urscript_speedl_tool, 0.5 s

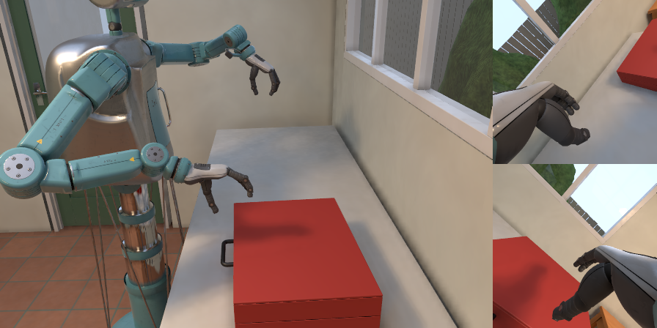R -59 480 930, 45 89 1, 89 -45 2, 87, tips 15 -4 124, 21 98 126, 4 97 125. L 50 326 1489, 0 100 0, -97 0 25, 41, tips 15 -19 124, 21 -75 125, 4 -75 125. Base. Camera 749, -2 38 92, 100 5 0

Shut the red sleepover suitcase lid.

speedl(in_tool([-0.001, 0.073, -0.050, 0.22, -0.01, 0.00]), a=5) # right
rq_move(1) # right
set_thumb([0.000, -0.011, -0.002]) # right
set_index([0.000, 0.012, -0.002]) # right
set_middle([0.000, 0.020, 0.000]) # right
speedl(in_tool([0.000, 0.000, 0.000, 0.00, 0.00, 0.00]), a=5) # left
rq_move(146) # left
set_thumb([0.000, 0.000, 0.000]) # left
set_index([0.000, 0.000, 0.000]) # left
set_middle([0.000, 0.000, 0.000]) # left
set_base([0.000, 0.000, 0.000])
